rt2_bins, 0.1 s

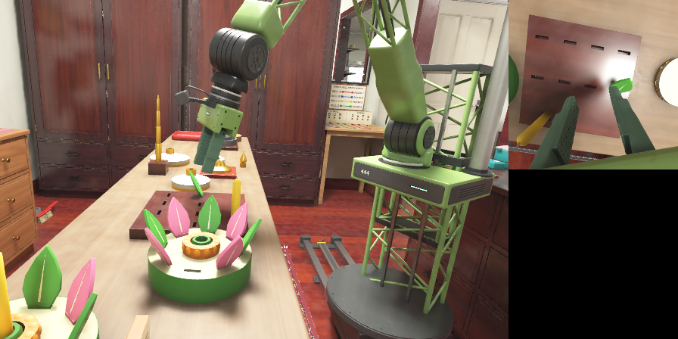R 882 39 900, 24 -11 -96, -10 -99 9, 41. Base. Camera 1169 643 1077, -55 -79 -25, -83 56 7

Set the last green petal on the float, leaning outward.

0 125 120 124 130 124 114 153 128 128 128
